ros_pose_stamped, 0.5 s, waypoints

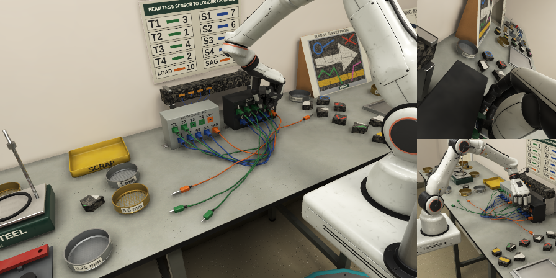R 649 -51 92, 4 0 -100, -10 -99 0, 7, tips 23 53 175, 33 82 178, 9 79 177, -14 57 87, -30 57 78. Base. Camera -204 583 539, 80 -35 -49, -44 -89 -9
pose: {position: {x: 0.6487, y: -0.0509, z: 0.0917}, orientation: {x: -0.998, y: 0.052, z: -0.022, w: 0.000}}
gripper: {position: 0.0066}
thumb: {thumb_x: 0.0228, thumb_y: 0.0527, thumb_z: 0.1750}
index: {index_x: 0.0334, index_y: 0.0823, index_z: 0.1785}
middle: {middle_x: 0.0086, middle_y: 0.0789, middle_z: 0.1774}
ring: {ring_x: -0.0140, ring_y: 0.0574, ring_z: 0.0867}
little: {little_x: -0.0298, little_y: 0.0569, little_z: 0.0780}
base: {forward: 0.0000, left: 0.0000, turn_left: 0.000}

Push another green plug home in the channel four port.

pose: {position: {x: 0.6641, y: -0.0485, z: 0.0938}, orientation: {x: -0.999, y: 0.045, z: -0.021, w: 0.000}}
gripper: {position: 0.0000}
thumb: {thumb_x: 0.0248, thumb_y: 0.0777, thumb_z: 0.1660}
index: {index_x: 0.0304, index_y: 0.0653, index_z: 0.1725}
middle: {middle_x: 0.0076, middle_y: 0.0649, middle_z: 0.1714}
ring: {ring_x: -0.0139, ring_y: 0.0590, ring_z: 0.0804}
little: {little_x: -0.0300, little_y: 0.0586, little_z: 0.0731}
base: {forward: 0.0000, left: -0.0002, turn_left: 0.000}
